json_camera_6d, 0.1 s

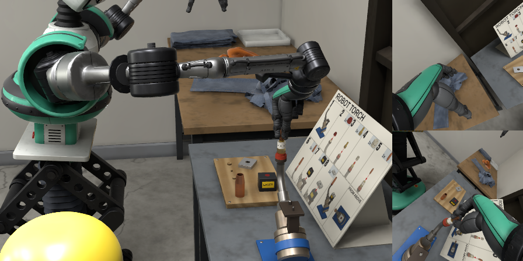R 201 5 1289, 0 93 35, -22 -35 91, 0, tips 12 39 124, 25 52 126, 6 53 125, -10 40 61, -21 40 55. L 34 -406 1838, 2 93 37, -100 5 -7, 96, tips 15 12 123, 21 -106 124, 4 -106 125, -13 -107 122, -28 -104 102. Base. Camera 777, -2 -93 -38
{"right": {"position": [0.201, 0.005, 1.289], "rotation": [-0.975, 0.082, -0.205, -0.221, -0.345, 0.912], "gripper": 0.000, "thumb": [0.012, 0.039, 0.124], "index": [0.025, 0.052, 0.126], "middle": [0.006, 0.053, 0.125], "ring": [-0.010, 0.040, 0.061], "little": [-0.021, 0.040, 0.055]}, "left": {"position": [0.034, -0.406, 1.838], "rotation": [0.087, 0.369, -0.925, -0.996, 0.052, -0.072], "gripper": 0.096, "thumb": [0.015, 0.012, 0.123], "index": [0.021, -0.106, 0.124], "middle": [0.004, -0.106, 0.125], "ring": [-0.013, -0.107, 0.122], "little": [-0.028, -0.104, 0.102]}, "base": [0.000, 0.000, 0.000]}

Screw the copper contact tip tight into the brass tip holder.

{"right": {"position": [0.202, 0.004, 1.290], "rotation": [-0.952, -0.107, 0.286, 0.305, -0.353, 0.885], "gripper": 0.000, "thumb": [0.016, 0.048, 0.122], "index": [0.023, 0.047, 0.124], "middle": [0.006, 0.050, 0.124], "ring": [-0.010, 0.040, 0.059], "little": [-0.021, 0.040, 0.053]}, "left": {"position": [0.035, -0.406, 1.839], "rotation": [0.087, 0.369, -0.925, -0.996, 0.052, -0.072], "gripper": 0.096, "thumb": [0.015, 0.012, 0.123], "index": [0.021, -0.106, 0.124], "middle": [0.004, -0.106, 0.125], "ring": [-0.013, -0.107, 0.122], "little": [-0.028, -0.104, 0.102]}, "base": [0.000, 0.000, 0.000]}
